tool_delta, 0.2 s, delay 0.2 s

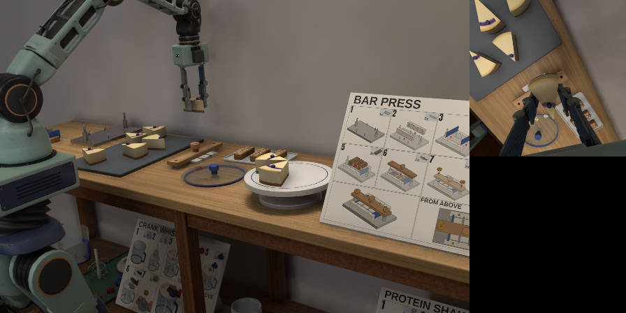R -151 371 1816, 1 100 0, 80 0 60, 42. Base. Camera 538, -2 29 96, 100 8 0

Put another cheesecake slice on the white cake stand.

R381496499500500537499 B500500500
